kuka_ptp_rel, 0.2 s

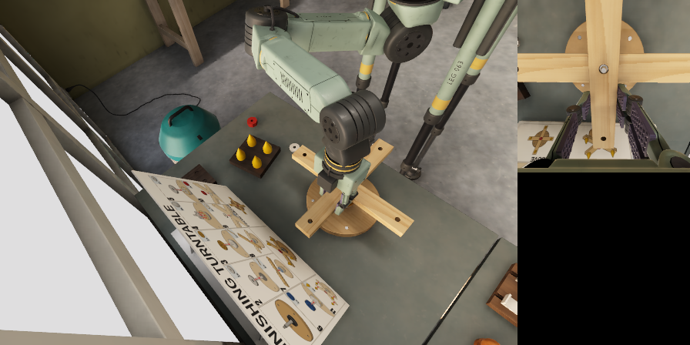R joints 37 104 -78 107 -74 98 -107, 662 148 105, 0 -2 -100, -1 100 -2, 39. Torso joints 568. Base. Camera 914 292 661, -27 -47 -84, -73 67 -14

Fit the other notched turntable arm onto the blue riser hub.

PTP_REL {A1 0.06, A2 -0.15, A3 -0.33, A4 0.26, A5 -0.30, A6 -0.34, A7 0.58}
GRIP(29.7)
